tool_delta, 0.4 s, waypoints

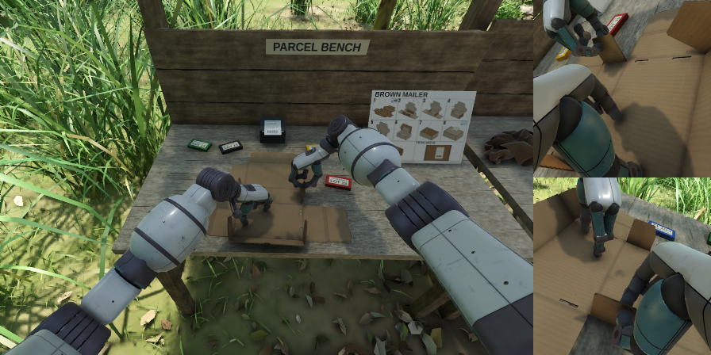R 137 720 651, -3 97 -26, -100 -2 6, 0, tips 24 47 133, 28 66 135, 9 54 83. L -38 743 541, 0 100 0, -77 0 -64, 45, tips 21 -13 153, 21 -102 154, 9 -54 91. Base. Head 0 46. Camera 766, 0 72 70, 100 0 0

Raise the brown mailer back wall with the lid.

R506498498501491500500t502513493i503486491m500500497 L500502517501500500502t500501500i500497500m500500500 B500500500 E499500
